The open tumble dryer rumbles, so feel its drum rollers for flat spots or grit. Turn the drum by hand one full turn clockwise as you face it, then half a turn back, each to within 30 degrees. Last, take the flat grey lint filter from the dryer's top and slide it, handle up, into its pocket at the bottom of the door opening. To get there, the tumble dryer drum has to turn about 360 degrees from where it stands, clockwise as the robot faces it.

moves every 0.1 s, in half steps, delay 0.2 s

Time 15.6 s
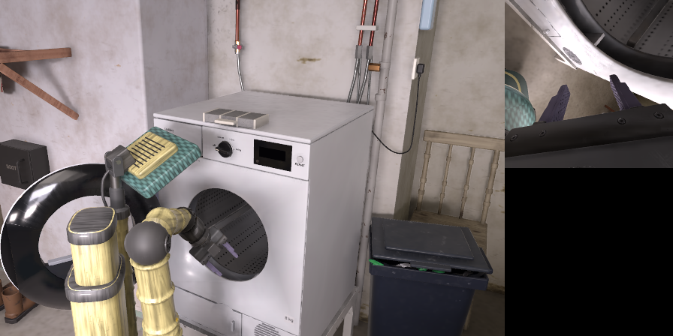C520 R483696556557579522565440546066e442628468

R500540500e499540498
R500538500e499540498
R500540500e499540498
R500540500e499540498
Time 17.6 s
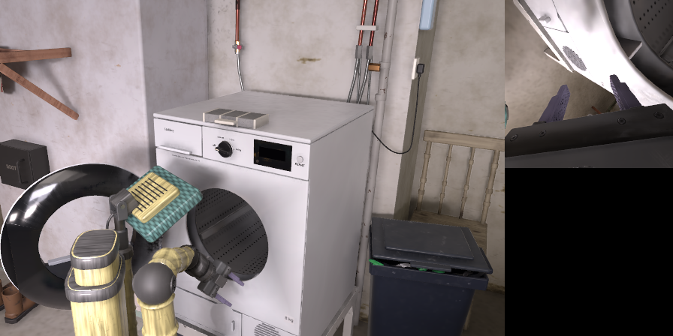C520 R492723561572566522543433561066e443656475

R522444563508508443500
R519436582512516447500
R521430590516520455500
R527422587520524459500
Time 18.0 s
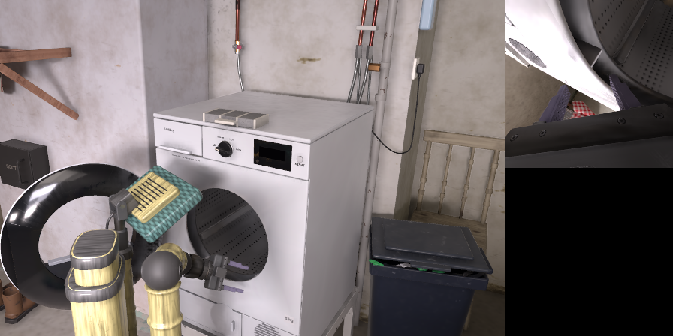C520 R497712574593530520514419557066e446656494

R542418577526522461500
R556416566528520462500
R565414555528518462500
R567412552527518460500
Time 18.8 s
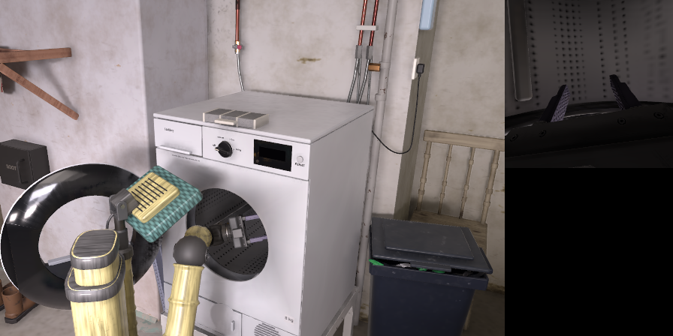C520 R519675602594466490470408525066e458671534

R468422549495510434500e493546563
R448426545485508436500e473536549
R430426538477506438500e454520529
R422426531469506441500e443504510
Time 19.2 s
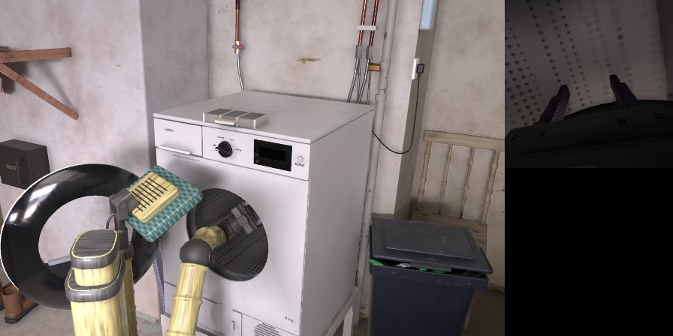C520 R513658613566426486432433531066e457681548

R426420518465506450500e442484486
R440418509464506462500e458468463
R467428500470506479500
R490444498478504491500
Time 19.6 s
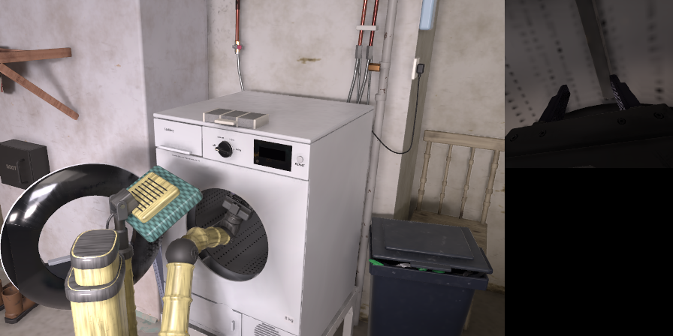C520 R499643618536407502416469544066e447680548

R499462498485502496500
R499478498
R500490500497500499500
hold
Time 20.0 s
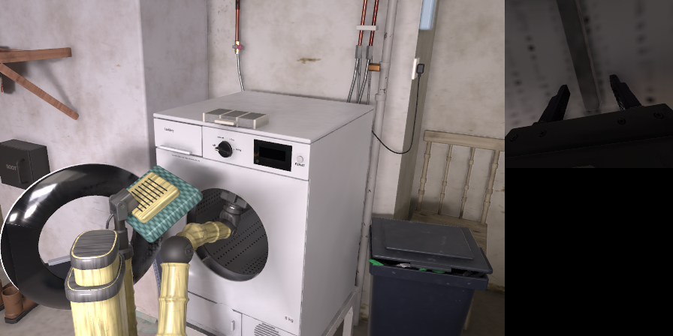C520 R496632618530406516416482551066e444673539

hold
hold
R523502482503500512478
R550504465510500524500
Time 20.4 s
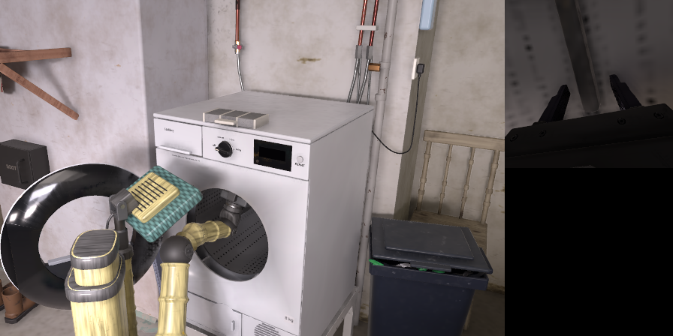C520 R496632618529406517416483551066e445673539

R576512446516500537500
R605526427521500548500
R608544425523500553500
R599560434524500555500
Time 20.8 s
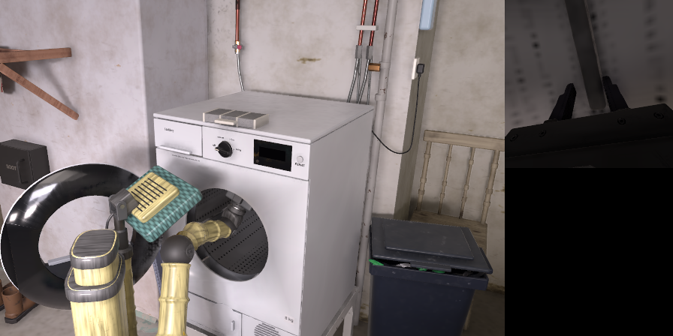C520 R508634609548413509421461548045e446671536

R587576445527500556500
R578588451528500558500
R564598458530500557500
R554606465531502556500
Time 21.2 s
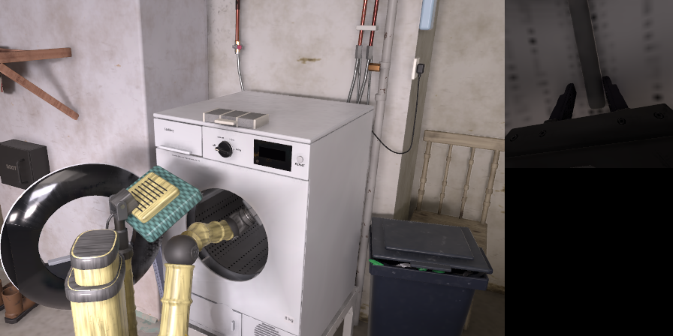C520 R531651594583445494450421534045e451667529

R541612474531502556500
R530616479531504556500
R516618488531506556500
R504620494532506558500
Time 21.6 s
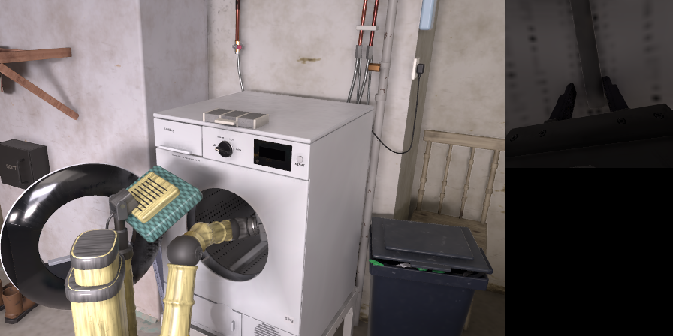C520 R541675588598486484488402513045e453666528

R490620503531506556500
R478618510531508556500
R465614519531508559500
R455608526530508557500
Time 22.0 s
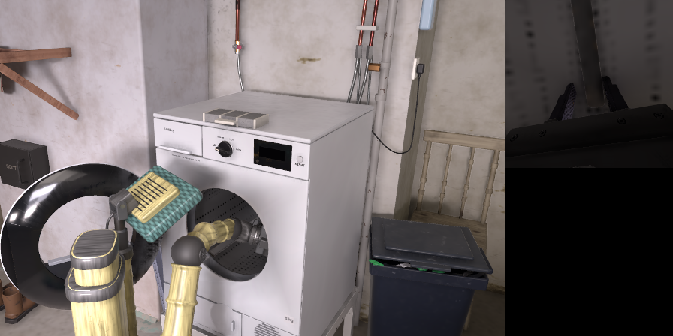C520 R539701589593532482530406488045e456667529

R445600533530508557500
R434594538531508559500
R423582544529508559500
R415570550528506558500
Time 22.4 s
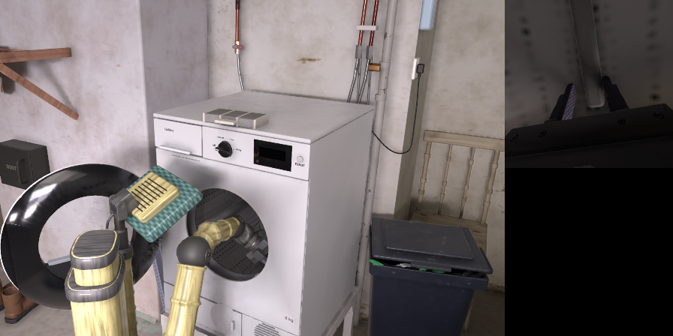C520 R527724596569572489565433466045e460669530

R409556555528506558500
R404544558530506557500
R397530563531504559500
R395516564531502559500
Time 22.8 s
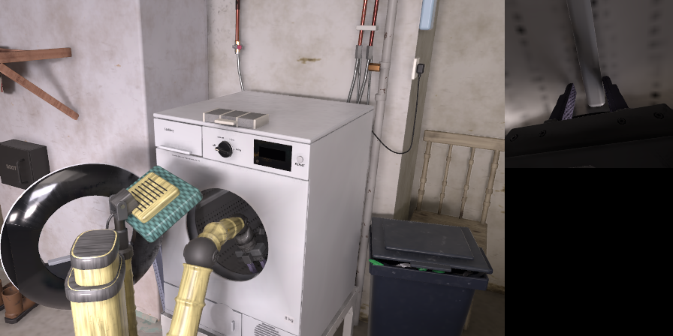C520 R508737608531595505584475452045e465670532

R397500563531502559500
R397484563530504557500
R397470563532504558500
R400456559534502557500
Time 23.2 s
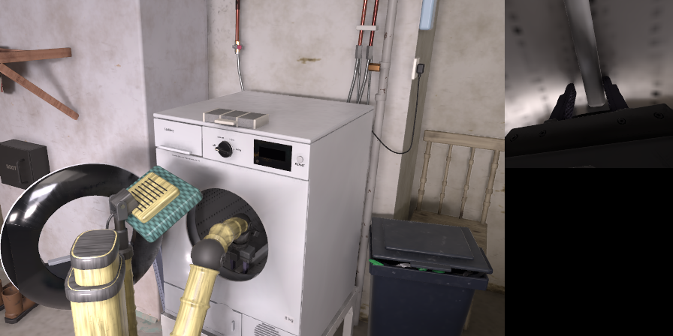C520 R485737622488596527583524450045e470672532

R409440555531502556500
R416428552531502556500
R425414547533504555500
R435404540533506555500e521500488
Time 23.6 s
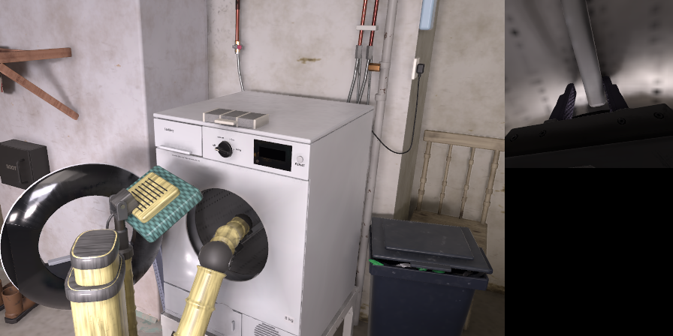C520 R464725635452573549562568461044e476673530

R445396533533506555500
R456388528533504555500
R469384519532506553500
R480380514532506553500
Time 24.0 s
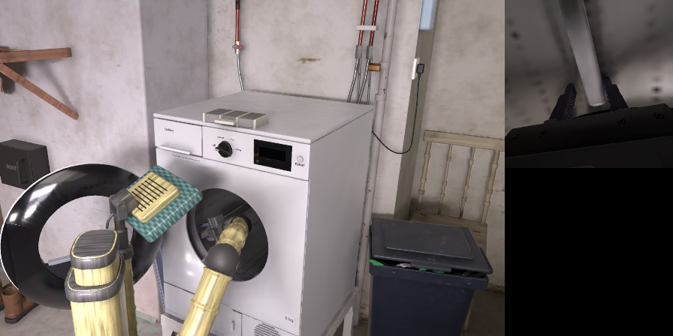C520 R452703642431533565527594480045e482674528

R494378505532506553500
R508380498531506554500
R522382490531506554500e528510489
R533382482531506556500e523508489
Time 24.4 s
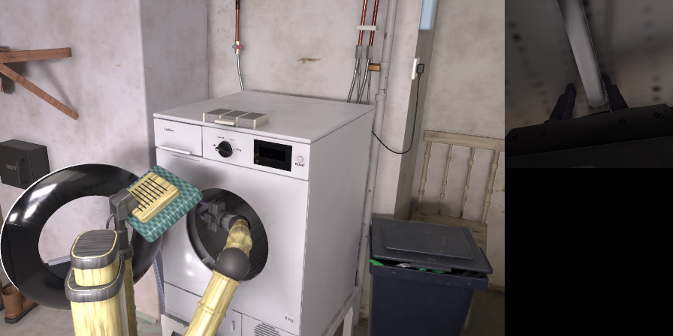C520 R450677644430488570486599503045e489676525

R543388475531506554500
R556396469529506555500
R568404461530506557500
R578414454531506556500
